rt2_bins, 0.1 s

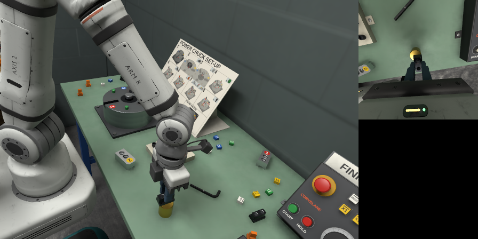R 290 -264 961, 0 0 -100, -19 -98 0, 16. Base. Camera 29 -556 1474, 55 60 -58, 79 -61 12

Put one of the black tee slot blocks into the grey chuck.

0 137 145 131 128 127 116 255 128 128 128
